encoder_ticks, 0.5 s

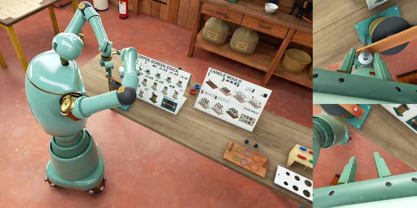R joints 135 31 -99 109 -95 108 -44, 426 -104 289, 0 0 -100, 100 -9 0, 40. L joints 149 29 -119 131 143 -76 108, 348 110 217, 1 0 -100, 4 -100 0, 40. Torso joints 256. Base. Camera 119 -1131 1290, 29 61 -74, 93 -37 7
3581,2396,919,3284,965,3282,1548,40,3742,2381,698,3542,3670,1182,3277,40,256,0,0,2048

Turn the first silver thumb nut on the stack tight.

3582,2395,920,3283,966,3283,1548,40,3760,2374,682,3542,3679,1195,3658,0,256,0,0,2048
